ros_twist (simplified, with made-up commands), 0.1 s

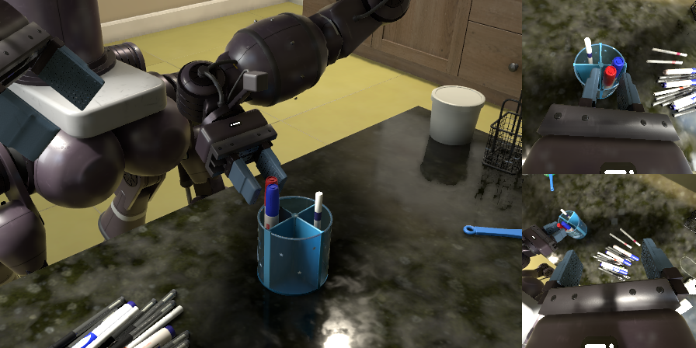R 525 -255 317, 61 44 -65, 60 -80 2, 94. L 529 5 124, 88 -16 -45, -20 -98 -4, 31. Camera 984 -479 544, -59 62 -52, 72 69 1

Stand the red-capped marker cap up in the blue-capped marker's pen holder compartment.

right_twist: {linear: {x: 0.000, y: 0.000, z: 0.000}, angular: {x: 0.00, y: 0.00, z: 0.00}}
right_gripper: {position: 0.094}
left_twist: {linear: {x: -0.018, y: 0.004, z: 0.015}, angular: {x: 0.00, y: 0.00, z: 0.00}}
left_gripper: {position: 0.031}
